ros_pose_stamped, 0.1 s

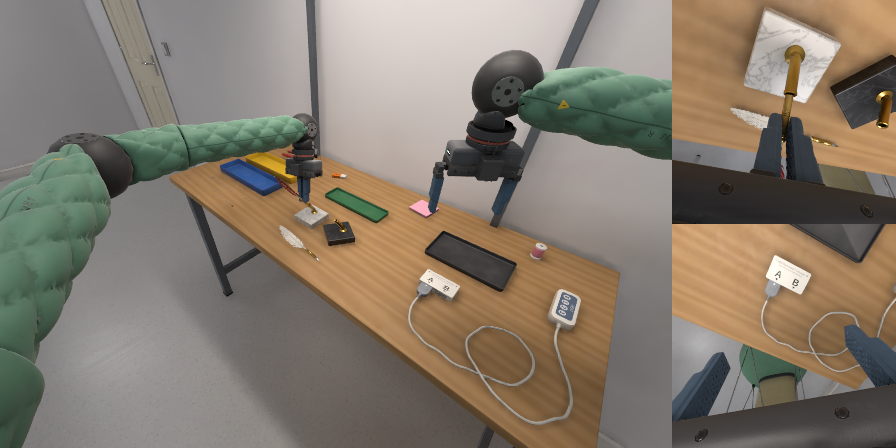R 604 -217 281, 0 0 -100, 0 -100 0, 110. L 902 147 98, -30 1 -95, -48 -87 14, 7. Camera 152 3 578, 79 4 -61, 5 -100 0
right_pose: {position: {x: 0.6038, y: -0.2172, z: 0.2808}, orientation: {x: 1.000, y: 0.000, z: -0.002, w: 0.000}}
right_gripper: {position: 0.1100}
left_pose: {position: {x: 0.9024, y: 0.1468, z: 0.0980}, orientation: {x: 0.955, y: -0.256, z: -0.146, w: 0.033}}
left_gripper: {position: 0.0066}

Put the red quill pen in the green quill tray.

right_pose: {position: {x: 0.6036, y: -0.2172, z: 0.2823}, orientation: {x: 1.000, y: 0.000, z: -0.001, w: 0.000}}
left_pose: {position: {x: 0.8939, y: 0.1533, z: 0.1118}, orientation: {x: 0.955, y: -0.256, z: -0.147, w: 0.034}}
left_gripper: {position: 0.0000}
